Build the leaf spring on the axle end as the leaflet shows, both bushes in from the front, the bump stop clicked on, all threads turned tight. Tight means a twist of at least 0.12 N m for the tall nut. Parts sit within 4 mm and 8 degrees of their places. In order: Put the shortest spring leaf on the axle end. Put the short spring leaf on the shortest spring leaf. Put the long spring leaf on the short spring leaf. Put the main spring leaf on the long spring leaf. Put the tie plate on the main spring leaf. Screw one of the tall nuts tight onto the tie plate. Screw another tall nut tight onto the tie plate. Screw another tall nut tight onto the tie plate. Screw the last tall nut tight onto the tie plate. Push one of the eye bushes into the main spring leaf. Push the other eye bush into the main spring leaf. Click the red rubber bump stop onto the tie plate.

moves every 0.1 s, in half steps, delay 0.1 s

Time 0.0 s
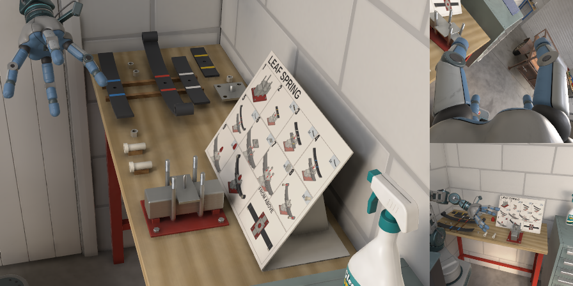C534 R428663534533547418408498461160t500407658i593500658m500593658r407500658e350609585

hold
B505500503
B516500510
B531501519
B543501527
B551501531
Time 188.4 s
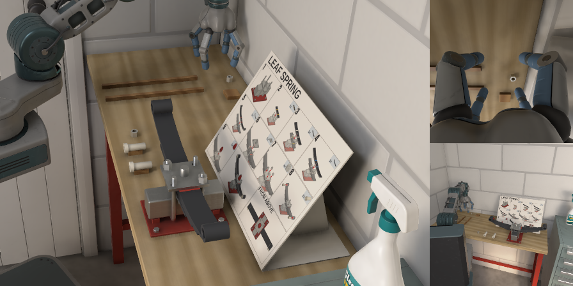C534 R510713677500600500589500454099t500441658i559500658m500559658r441500658e449644638

R513536499
R507532501
R501528502
R498522501
R498520501
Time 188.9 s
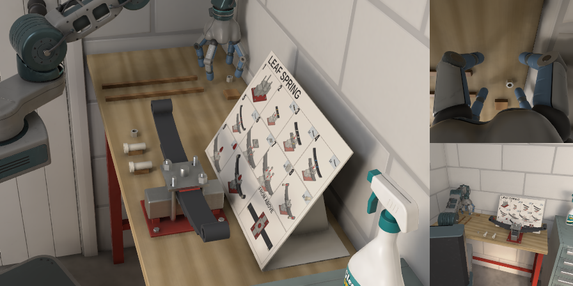C534 R513722677500600500589500453099t500441658i559500658m500559658r441500658e452649639

R494514501
R488506500
R484498500
R484498500
R485500502e485496506
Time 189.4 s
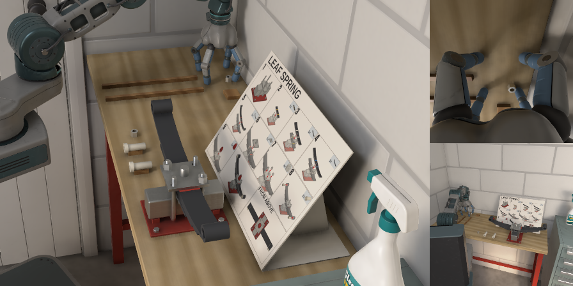C534 R511725677500600500589500453099t500441658i559500658m500559658r441500658e450648639

R483500503
R483498503
R487500501
R491500500
hold
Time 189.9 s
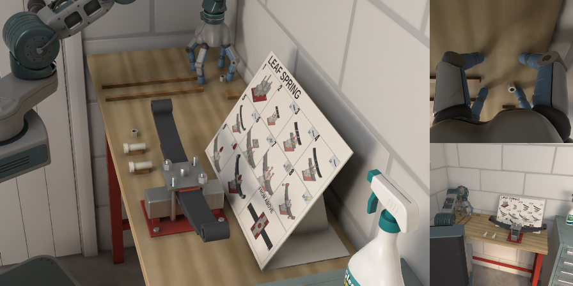C534 R507725677500600500589500453099t500441658i559500658m500559658r441500658e447646640

hold
hold
hold
R502486499
R502470499
R503456498
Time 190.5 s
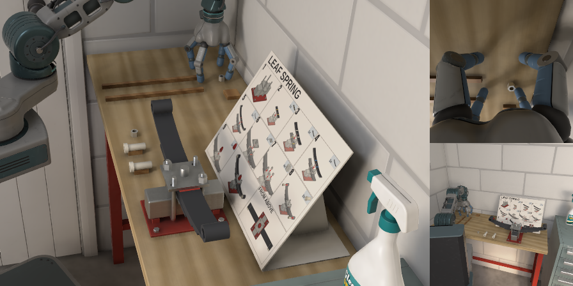C534 R506724678500600500589500453099t500441658i559500658m500559658r441500658e446645640

R504450500502500499500t500506500i494500500m500494500r506500500
R503450498505498493500t500512500i488500500m500488500r512500500
R501452493510498485500t500512500i488500500m500488500r512500500
R498462485515498473500t500512500i488500500m500488500r512500500
R499474478519496464500t500513500i488500500m500487500r512500500
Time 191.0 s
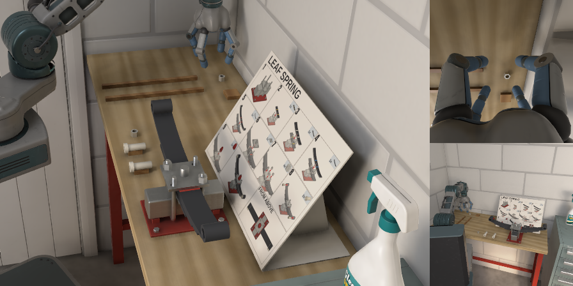C534 R507712677506600504589497454080t500451658i550500658m500550658r450500658e442638637

R497484474521496460500t500513500i488500500m500487500r512500500
R498488469521496460500t500513500i487500500m500487500r512500500
R500488456513494467500t500513500i487500500m500487500r513500500
R503490445505492476500t500506500i487500500m500488500r513500500
R509502447501494486500t500506500i494500500m500494500r506500500
